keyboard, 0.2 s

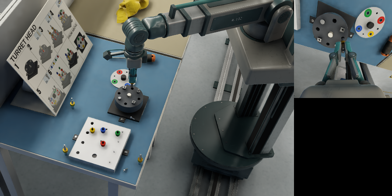R 23 1144 1018, 0 100 0, -12 0 99, 8. Camera 2065, 5 78 63, 100 -7 0

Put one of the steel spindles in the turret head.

> x1
